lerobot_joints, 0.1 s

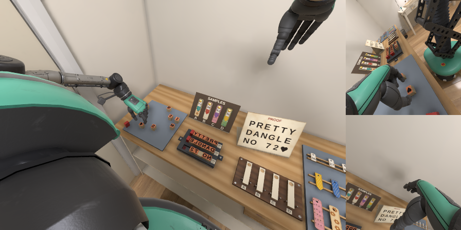R joints 110 11 -85 77 -109 86 -115, 553 52 1225, 0 0 -100, 100 0 0, 96, tips 15 -12 123, 21 106 124, 4 106 125, -13 107 122, -28 104 102. L joints 53 90 -84 86 -44 61 73, 323 459 866, -1 -1 -100, -18 98 -1, 25, tips 15 -19 124, 15 -74 125, 6 -44 74, -10 -40 66, -21 -39 60. Torso joints 333. Base. Head 37 46. Camera 84 49 1389, 52 42 -74, 60 -80 -3
{"right_j1.pos": 110.2, "right_j2.pos": 11.2, "right_j3.pos": -85.4, "right_j4.pos": 76.7, "right_j5.pos": -108.6, "right_j6.pos": 86.3, "right_j7.pos": -114.7, "right_grip.pos": 100, "right_thumb_x.pos": 15.0, "right_thumb_y.pos": -12.0, "right_thumb_z.pos": 123.1, "right_index_x.pos": 21.1, "right_index_y.pos": 105.6, "right_index_z.pos": 124.2, "right_middle_x.pos": 4.0, "right_middle_y.pos": 106.3, "right_middle_z.pos": 125.3, "right_ring_x.pos": -12.5, "right_ring_y.pos": 106.7, "right_ring_z.pos": 121.6, "right_little_x.pos": -28.2, "right_little_y.pos": 104.4, "right_little_z.pos": 102.2, "left_j1.pos": 52.8, "left_j2.pos": 89.8, "left_j3.pos": -83.5, "left_j4.pos": 85.8, "left_j5.pos": -43.9, "left_j6.pos": 61.3, "left_j7.pos": 72.6, "left_grip.pos": 26, "left_thumb_x.pos": 15.2, "left_thumb_y.pos": -18.9, "left_thumb_z.pos": 124.2, "left_index_x.pos": 15.3, "left_index_y.pos": -74.4, "left_index_z.pos": 125.3, "left_middle_x.pos": 6.2, "left_middle_y.pos": -43.8, "left_middle_z.pos": 74.0, "left_ring_x.pos": -9.9, "left_ring_y.pos": -40.3, "left_ring_z.pos": 66.1, "left_little_x.pos": -21.5, "left_little_y.pos": -39.2, "left_little_z.pos": 59.6, "t1.pos": 333.2, "forward.pos": 0.0, "left.pos": 0.0, "turn_left.pos": 0.0, "pan.pos": 37.2, "tilt.pos": 45.9}

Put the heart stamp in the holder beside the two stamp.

{"right_j1.pos": 110.2, "right_j2.pos": 11.2, "right_j3.pos": -85.4, "right_j4.pos": 76.8, "right_j5.pos": -108.6, "right_j6.pos": 86.4, "right_j7.pos": -114.7, "right_grip.pos": 100, "right_thumb_x.pos": 14.9, "right_thumb_y.pos": -12.0, "right_thumb_z.pos": 123.1, "right_index_x.pos": 21.1, "right_index_y.pos": 105.6, "right_index_z.pos": 124.3, "right_middle_x.pos": 3.9, "right_middle_y.pos": 106.3, "right_middle_z.pos": 125.3, "right_ring_x.pos": -12.6, "right_ring_y.pos": 106.7, "right_ring_z.pos": 121.6, "right_little_x.pos": -28.2, "right_little_y.pos": 104.3, "right_little_z.pos": 102.2, "left_j1.pos": 52.5, "left_j2.pos": 89.9, "left_j3.pos": -83.8, "left_j4.pos": 86.3, "left_j5.pos": -43.8, "left_j6.pos": 60.3, "left_j7.pos": 72.2, "left_grip.pos": 26, "left_thumb_x.pos": 15.5, "left_thumb_y.pos": -18.4, "left_thumb_z.pos": 124.0, "left_index_x.pos": 15.1, "left_index_y.pos": -73.9, "left_index_z.pos": 125.3, "left_middle_x.pos": 6.5, "left_middle_y.pos": -43.6, "left_middle_z.pos": 73.6, "left_ring_x.pos": -10.0, "left_ring_y.pos": -40.5, "left_ring_z.pos": 65.7, "left_little_x.pos": -21.2, "left_little_y.pos": -39.3, "left_little_z.pos": 59.6, "t1.pos": 333.3, "forward.pos": 0.2, "left.pos": 0.0, "turn_left.pos": 0.0, "pan.pos": 37.2, "tilt.pos": 45.9}
